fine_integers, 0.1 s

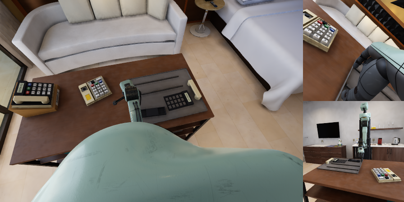R 607 -33 889, 15 -2 -99, 99 2 15, 46, tips 20 12 148, 20 100 150, 8 52 89, -13 49 79. Base. Head -20 60. Camera 92 -23 1646, 46 -17 -87, -35 -94 0
60692,-3317,88927,21156,21539,1322,4561,1972,1156,14849,1960,10036,15000,826,5219,8945,-1325,4873,7923,0,0,0,-3531,10550

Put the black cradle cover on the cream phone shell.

56215,-7689,88910,22264,21255,1447,4555,1985,1166,14847,1963,10056,15000,827,5220,8956,-1326,4877,7860,-2,4,0,-3528,10550
